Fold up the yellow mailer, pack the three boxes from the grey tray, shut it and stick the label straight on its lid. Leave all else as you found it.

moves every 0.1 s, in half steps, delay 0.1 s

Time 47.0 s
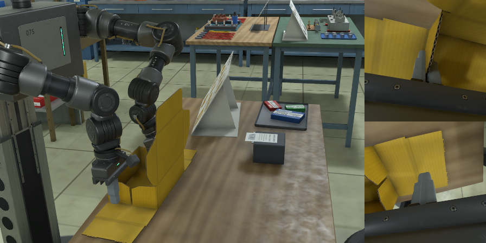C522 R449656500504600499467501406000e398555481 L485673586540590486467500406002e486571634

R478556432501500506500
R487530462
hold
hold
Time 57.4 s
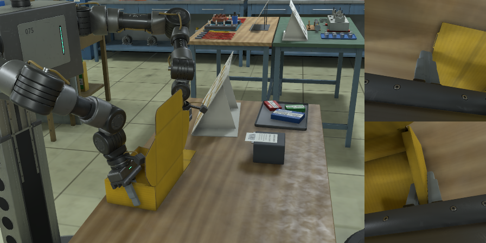C522 R462674529534593488466500406009e412572495 L496676631500600500468500405000e495567678

L497518483
L497506479
L498502482
L498498484498500499500
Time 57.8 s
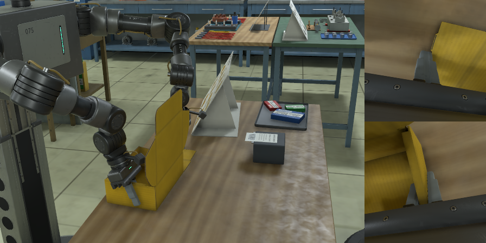C522 R462674529534593487466500406009e412572495 L495677630501600501468501405000e494569676

L500488486493500486500e501488506
L498476484488500471500
L497466483483502460500
L495462482481502461500
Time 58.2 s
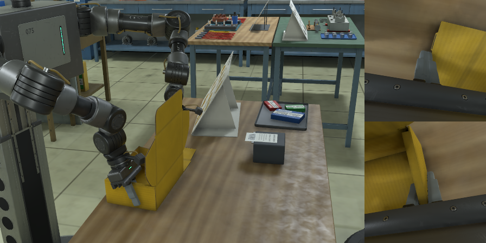C522 R462674529533593487466500406009e412572495 L495675630513599498469502405000e495567677

L494462479477500463500
L492460476471498471500
L491462467467498488500
L489464459462500506510
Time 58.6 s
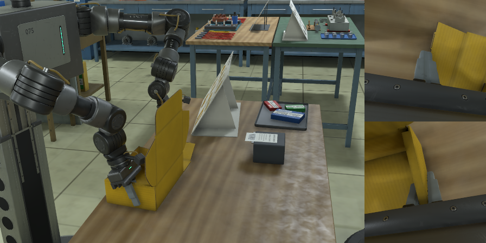C522 R462674529533593488466500406009e412572495 L494667627536592483469495405000e494566682

L483472446459502518508
L480482436458504523526
L482502437460504524500e481532554
L489506447460504524540
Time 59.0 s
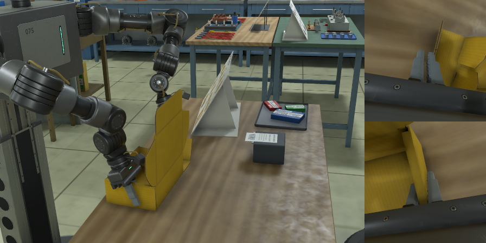C522 R462674529533593488466500406009e412572495 L490662617525587458470466411019e491569699

L492490458458504523532
L492470458460506521537
L486468445460506521500
L481476427462506521500
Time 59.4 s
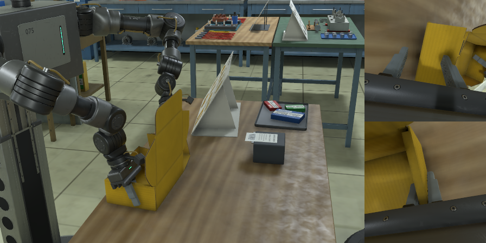C522 R462674529533593488466500406009e412572495 L488659611512578438473443422069e488573707

L476488414473504516500e507528468
L473494407
L472498412507498497500
L476502424522496488490
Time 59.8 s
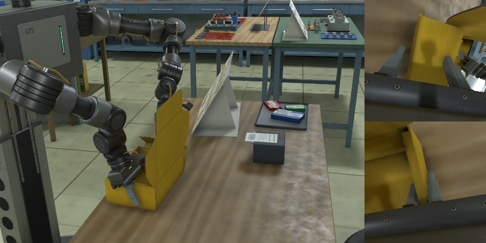C522 R462674529533593488466500406009e412572495 L482656593505569428477431432070e489578698

L484502444533496483500
L489508462538496479484
L496514478540496479500e517452367
L498518484540496479500e507456363
